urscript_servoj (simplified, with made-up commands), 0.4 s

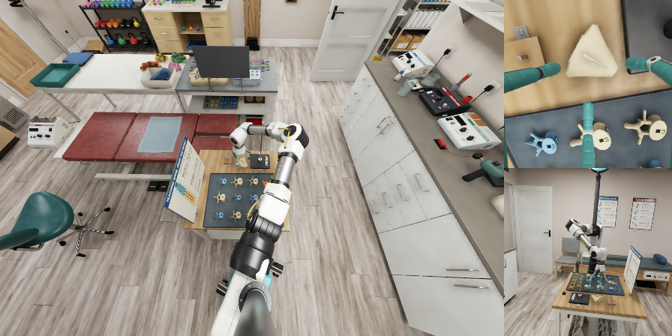R joints 17 104 -48 87 -77 56 6, 348 -663 885, 5 -8 -100, -94 33 -7, 79, tips 0 -47 200, 52 30 200, -27 15 200. Torso joints 394. Base. Head -68 59. Camera 15 -76 1904, 20 -47 -86, -92 -38 0
servoj([0.2886, 1.8159, -0.8448, 1.5113, -1.3468, 0.9697, 0.1080])
rq_move(139)
set_thumb([0.000, -0.047, 0.200])
set_index([0.052, 0.030, 0.200])
set_middle([-0.027, 0.015, 0.200])
set_torso([0.394])
set_base([0.000, 0.000, 0.0000])
set_head([-1.1804, 1.0241])

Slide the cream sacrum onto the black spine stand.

servoj([0.2930, 1.7461, -0.8769, 1.3966, -1.2664, 0.9707, -0.0151])
set_base([0.000, 0.000, 0.0001])
set_head([-1.1781, 1.0246])
